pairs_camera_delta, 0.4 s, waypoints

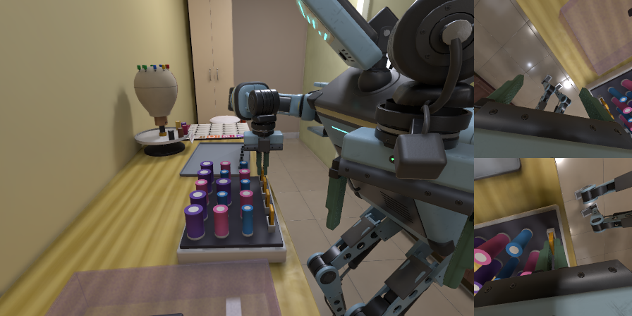R 78 39 739, 2 93 37, 100 -2 -1, 7. L 169 95 273, 2 93 37, -69 -26 68, 110. Base. Camera 414, -2 -93 -38

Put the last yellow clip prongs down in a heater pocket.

R: position x=+0 y=+0 z=+0 grip=+11 | L: position x=+0 y=+0 z=+0 | base forward=+0 left=+0 turn_left=+0.0
